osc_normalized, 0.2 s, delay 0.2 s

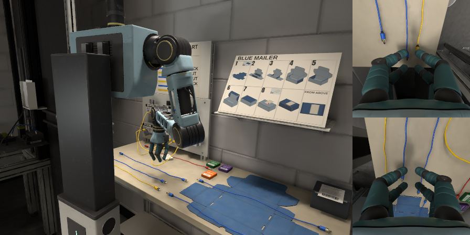R 265 -36 105, 0 0 -100, 100 1 0, 14, tips 19 -15 131, 19 15 131, -19 16 131, -19 -16 131. L 283 378 104, 0 0 -100, -99 14 0, 14, tips 18 15 131, 19 -15 131, -19 -15 131, -19 15 131. Base. Camera -543 -637 520, 83 52 -21, 54 -84 2

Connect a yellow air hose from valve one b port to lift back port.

[0.000, 0.000, 0.000, 0.000, 0.000, 0.000, 0.75, 0.000, 0.000, 0.000, 0.000, 0.000, 0.000, 0.000, 0.000, 0.000, 0.000, 0.000, 0.000, 0.000, 0.000, 0.000, 0.000, 0.000, 0.000, 0.74, 0.000, 0.000, 0.000, 0.000, 0.000, 0.000, 0.000, 0.000, 0.000, 0.000, 0.000, 0.000, 0.000, 0.000, 0.000]
